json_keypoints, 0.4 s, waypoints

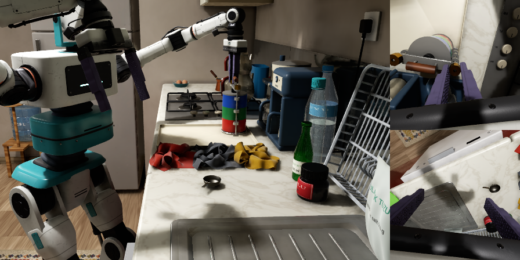R 508 -240 270, 38 0 -93, 0 100 0, 128. L 447 509 212, 0 0 -100, -77 64 0, 23. Base. Camera 1061 -867 446, -48 83 -29, 86 50 0
{"right": {"points": [462.9, -240.5, 381.0, 508.3, -314.5, 269.8, 507.7, -166.5, 269.7]}, "left": {"points": [447.2, 509.1, 332.4, 431.0, 522.4, 212.3, 463.9, 494.9, 212.4]}, "base": [0.0, 0.0, 0.000]}

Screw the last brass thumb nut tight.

{"right": {"points": [462.9, -240.5, 381.0, 508.2, -314.5, 269.9, 507.7, -166.5, 269.7]}, "left": {"points": [447.3, 509.1, 332.4, 442.0, 517.1, 212.3, 452.9, 500.3, 212.4]}, "base": [-0.1, 0.0, 0.000]}
